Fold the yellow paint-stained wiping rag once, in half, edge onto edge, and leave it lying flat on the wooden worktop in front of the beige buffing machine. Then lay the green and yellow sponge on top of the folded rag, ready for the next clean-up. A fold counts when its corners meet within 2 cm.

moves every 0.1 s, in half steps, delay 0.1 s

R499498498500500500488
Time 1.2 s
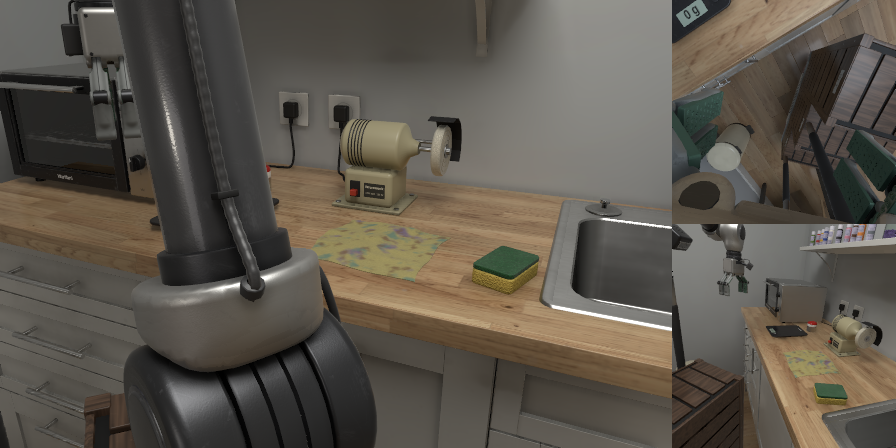C521 R427534431500600500535500406112

R516502502500496500500
R540508510500490500476
R564512516500484500500
R578516519502482499477
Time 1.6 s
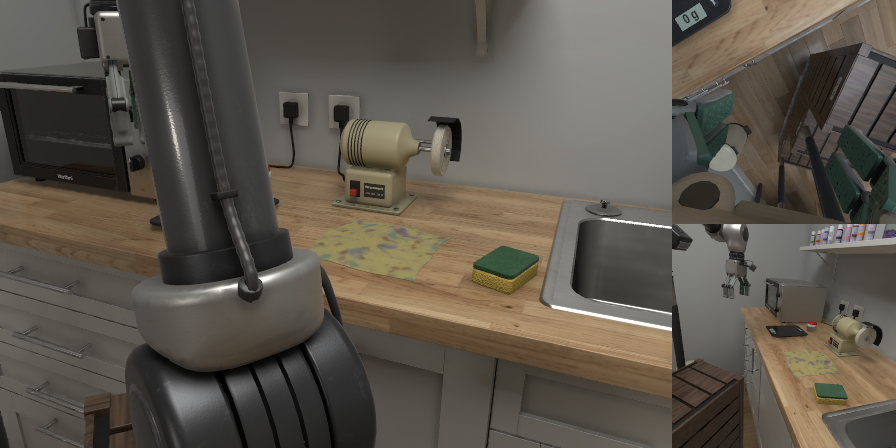C521 R433535432500600500540500408089

R589520523503480501500
R598524526502478499486
R606526529502476499500
R613528531502476499486
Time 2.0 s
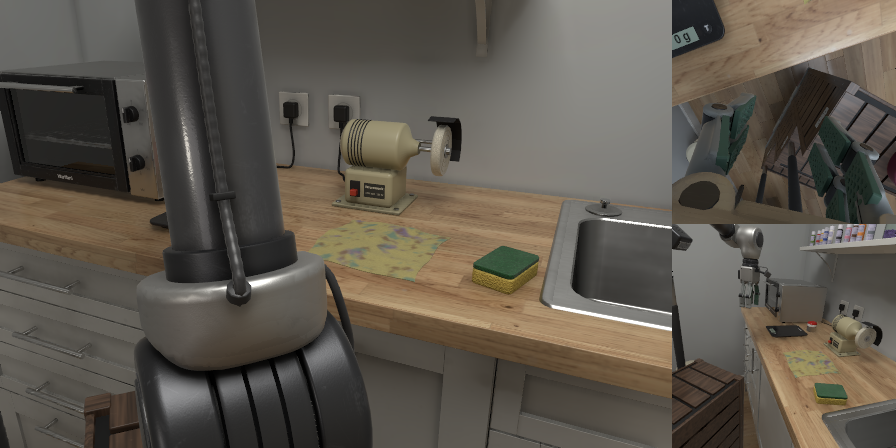C521 R452540438499600501553501415063

R618530533502476499500
R623532534501474497487
R625534533501474497500
R625538533502474499491
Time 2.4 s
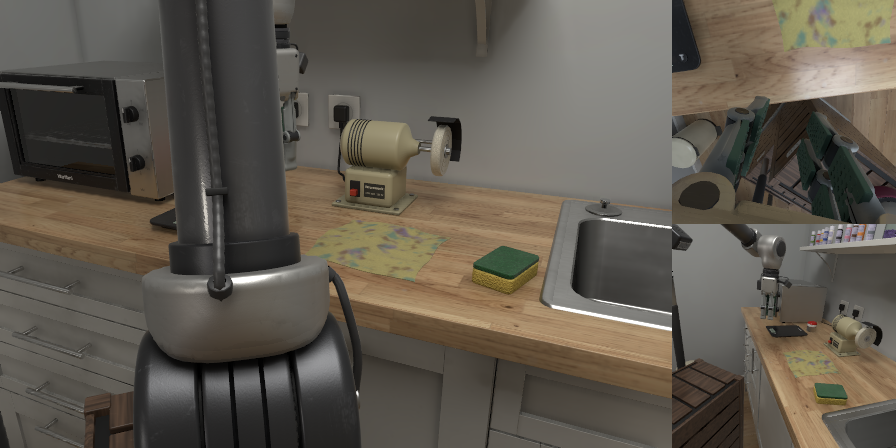C521 R478547445498600501568502426039

R625540535502474499500
R623542535501474497500
R618544533501474497500
R615546530502476499500
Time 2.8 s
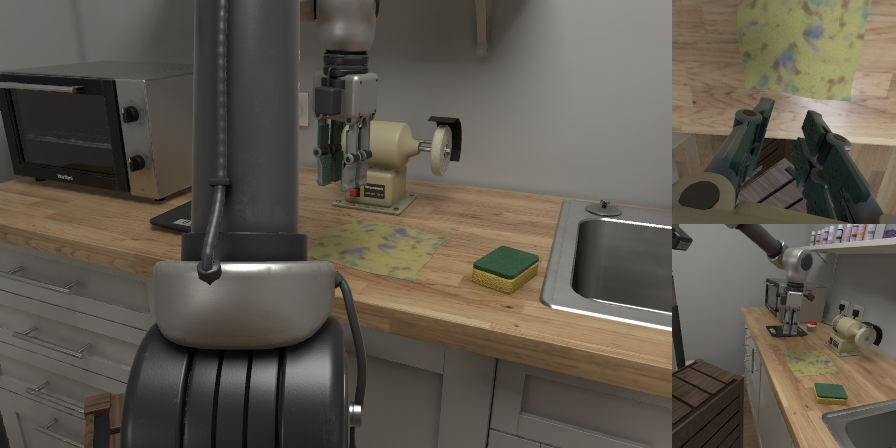C521 R504556452498600500580502440032

R608548529502478499500
R602550529503480497500
R589552525503482497500
R577556521501484497500
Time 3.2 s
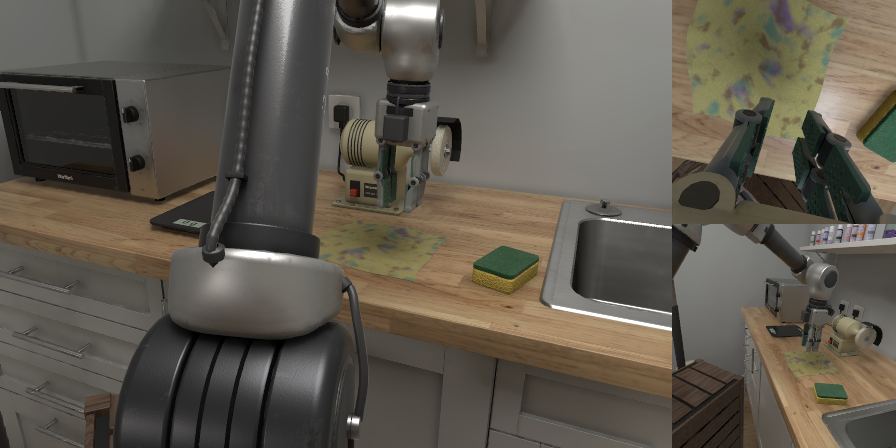C521 R526567458497600501588503453032

R559558518502488499500
R539560511
R521544505
hold
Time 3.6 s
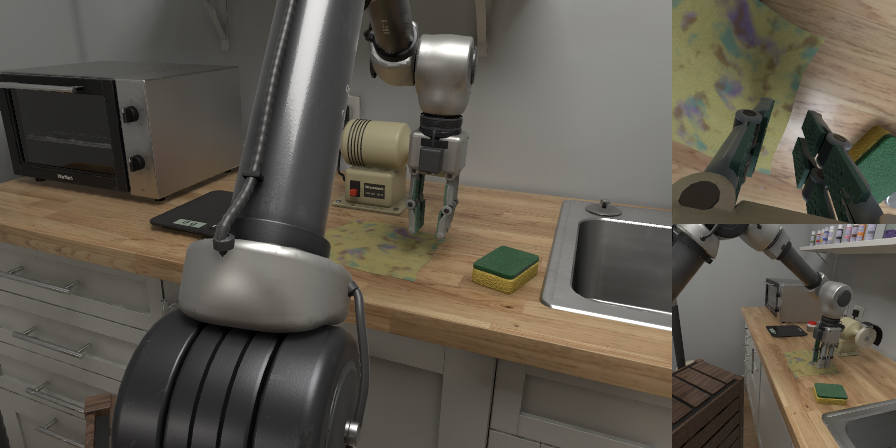C521 R537580461497600501591504460032

R499502498
hold
hold
R499496498
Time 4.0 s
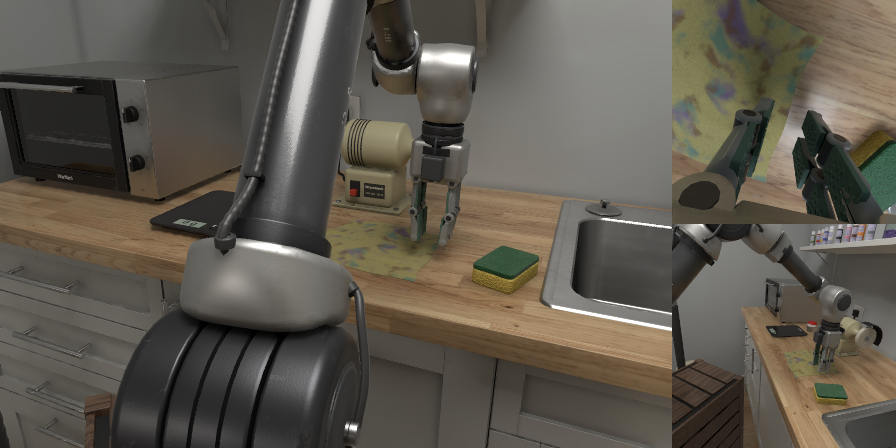C521 R538581461497600501591503459032

R499494498
R499492496
hold
hold
hold
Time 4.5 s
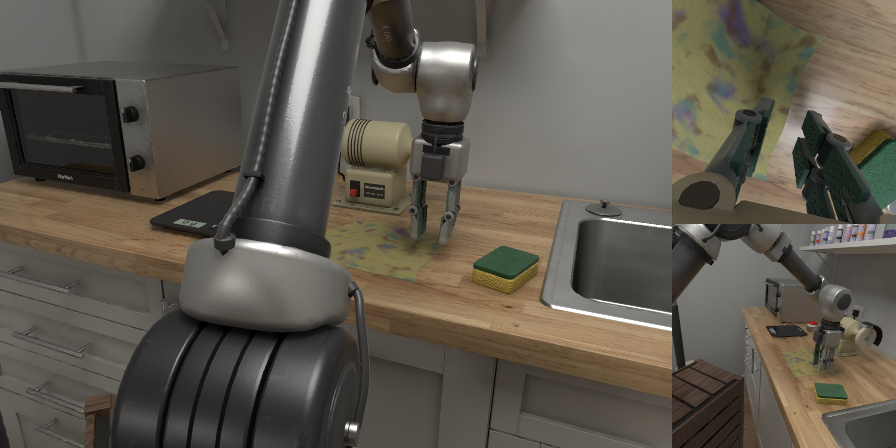C521 R537581461497600501591503459032

R493520505
R489542511
R491546510
R496530501
R499512498
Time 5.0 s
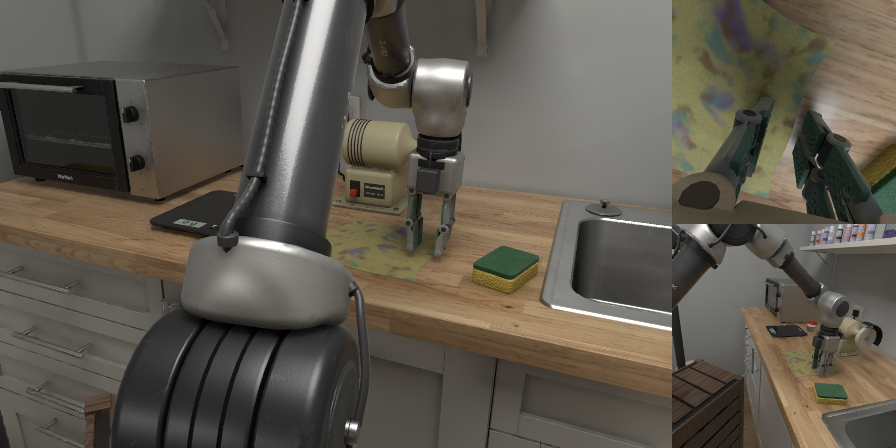C521 R536588463497600501591503459032

hold
R499502496
R499502496500500500500
R499502496500500500494
R497504497
R497506499500500500489
R496506500
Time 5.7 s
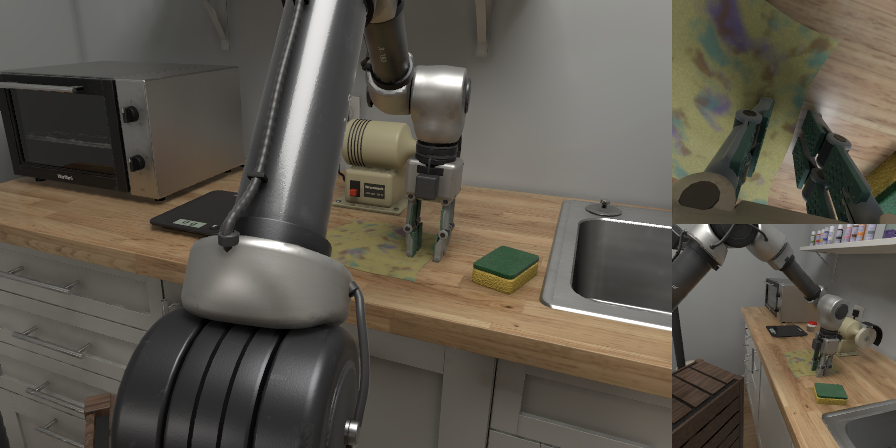C521 R536589463498600501591503459032

R496506500500500500485
R495506498
R497504497500500500494
R495504498
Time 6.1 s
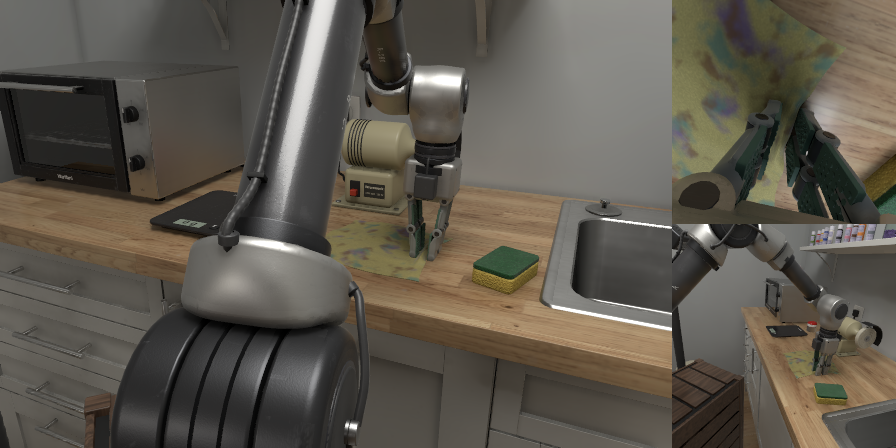C521 R536589463498600501591503460017

R497504497500500500495
R495504498500500500495
hold
hold
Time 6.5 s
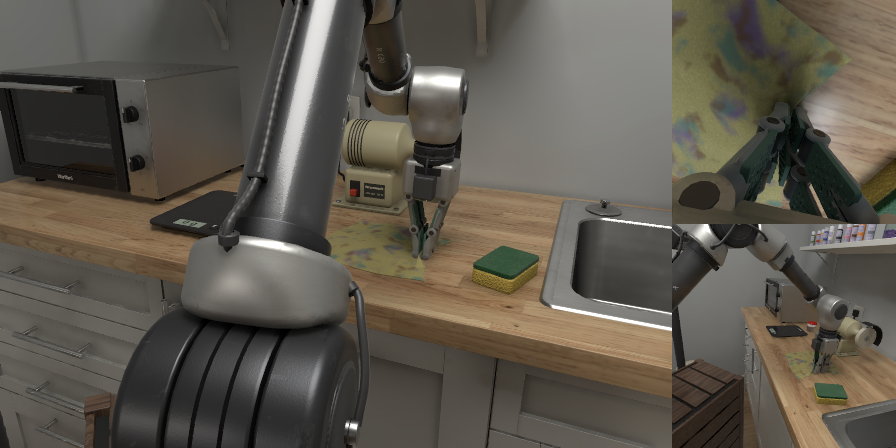C521 R535589463497600501591503460003

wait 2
R494484500499502496500
R489466504498502494500
R480456508499502496500
R474460510499502498500
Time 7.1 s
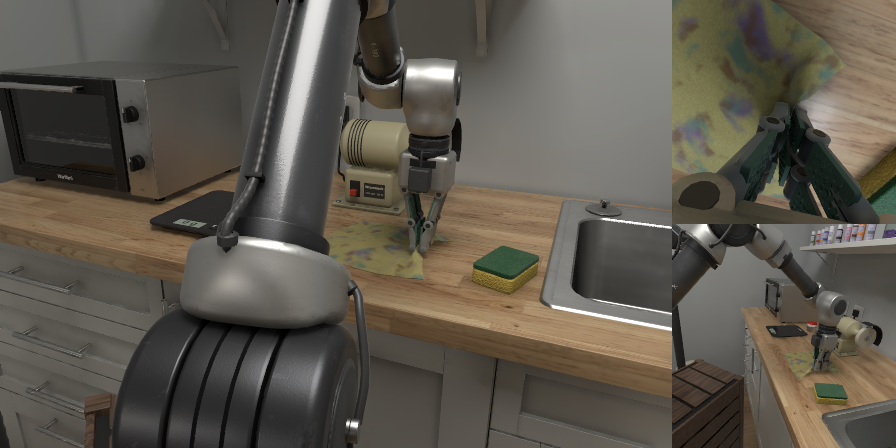C521 R534585464500600500591500459003

R465468514500504500500
R458472519500504500500
R452478521500506500500
R449484524500506500500
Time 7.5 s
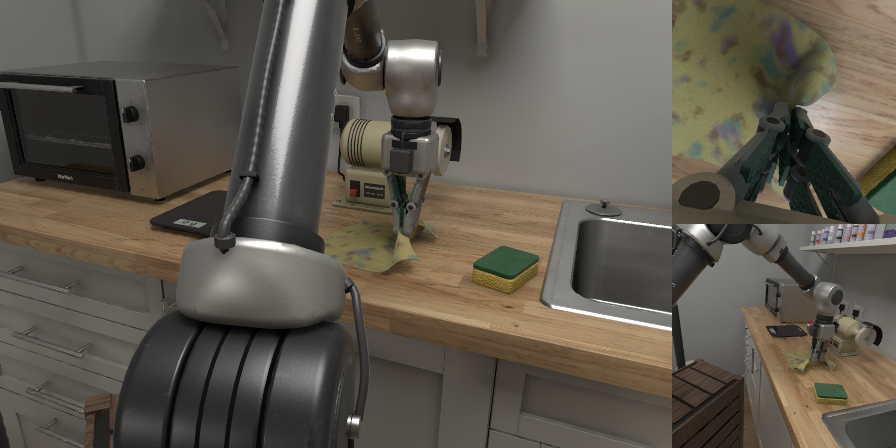C521 R526579468500600500590500456003

R447494525500506500500
R447500525500506500500
R450508522501506502500
R456512519501506502500
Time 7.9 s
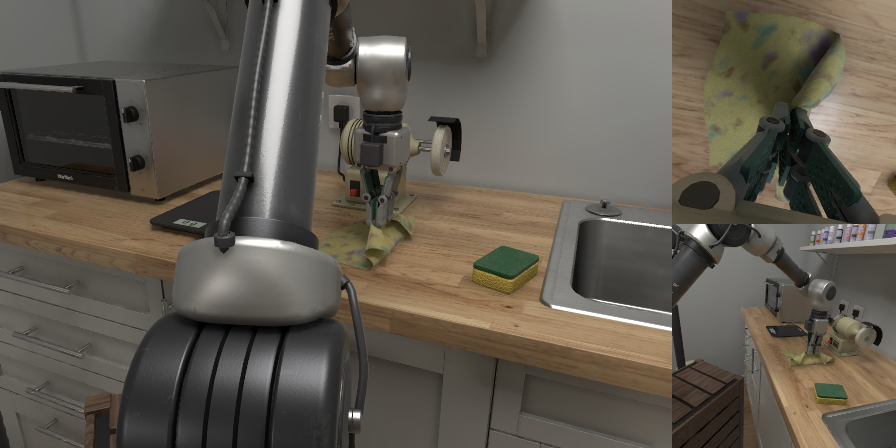C521 R516579473500600500588499452003

R462516517
R468522512500504500500
R478526509
R484524504
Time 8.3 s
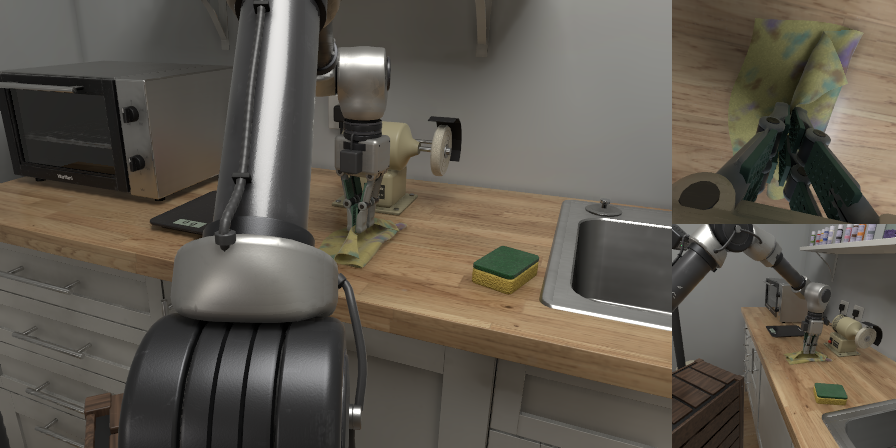C521 R508584477500600499586500449003

R494516500
R497504499
hold
hold
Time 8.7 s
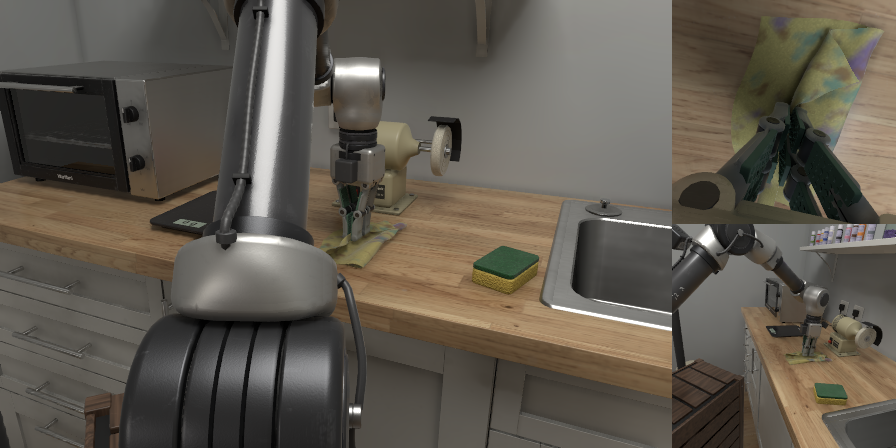C521 R507587478500600500586500449003

hold
hold
R499496496502502499517
hold
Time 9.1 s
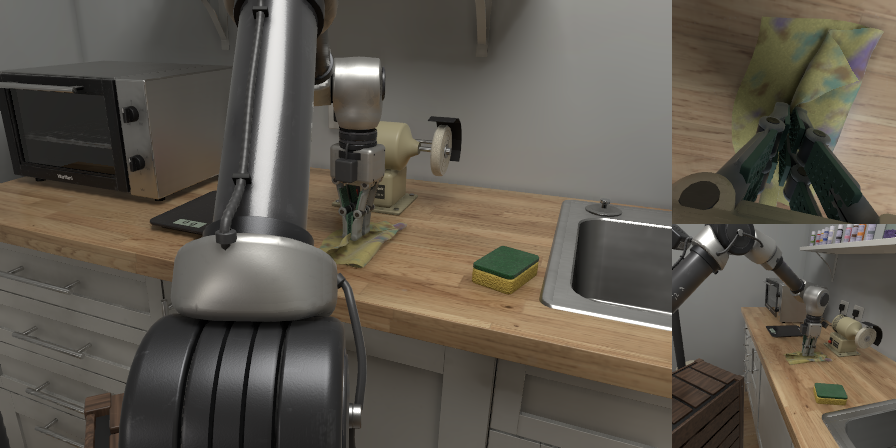C521 R507587478500600500586500449003

R499496496500500500500
hold
hold
hold
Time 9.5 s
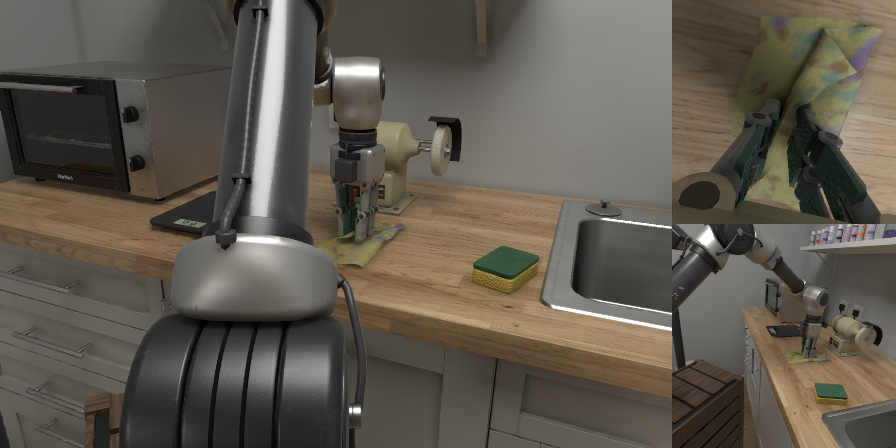C521 R507587478500600500586500449020

hold
R494498507
R485498521
R477498535
R474496544
